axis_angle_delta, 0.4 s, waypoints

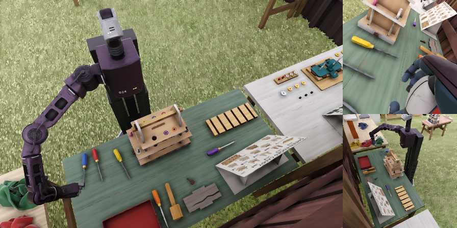R 418 -397 168, -17 2 -99, 10 99 0, 23, tips 13 15 90, 13 64 91, 5 36 62, -8 34 56, -18 33 50. Base. Camera 786 -44 1300, -46 19 -87, 36 93 1

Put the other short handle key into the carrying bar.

position: 0.1 0.0 0.0; gripper: 2.3; thumb: 0.0 0.0 0.0; index: 0.0 0.0 0.0; middle: 0.0 0.0 -0.1; ring: 0.0 0.0 -0.1; little: 0.0 0.0 0.0
base: 3.0 7.7 12.8
